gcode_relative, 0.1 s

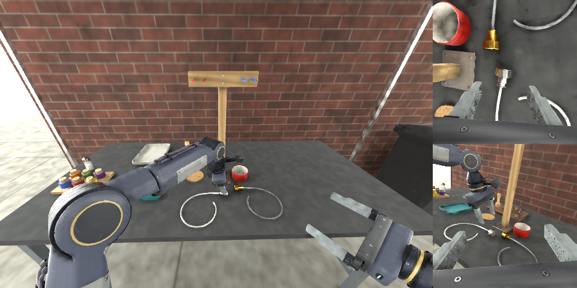R 255 -313 238, 90 44 -7, 44 -86 25, 110. L 525 -111 114, 27 -24 -93, -95 10 -30, 64. Camera 61 -15 553, 88 -13 -46, -15 -99 0

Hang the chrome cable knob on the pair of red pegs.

T2 G91 G1 X1.7 Y-2.6 Z-4.6 A1.1 B-0.1 C-0.2 S64.0
